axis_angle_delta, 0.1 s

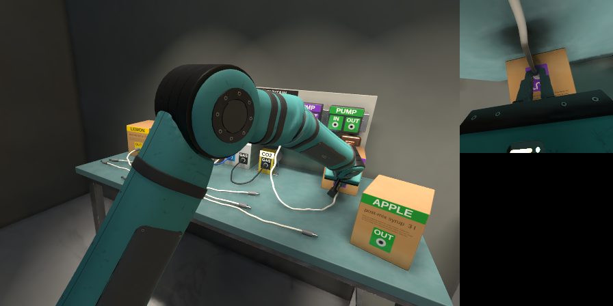R 922 -478 834, 77 -15 -62, 18 98 0, 13. Base. Camera 8 -290 1198, 91 27 -31, 30 -95 6

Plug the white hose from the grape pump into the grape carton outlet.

position: 2.0 -0.2 -0.2; rotation: -0.99 -0.08 -0.07 7.6; gripper: 0.0
base: 0.0 0.0 0.0
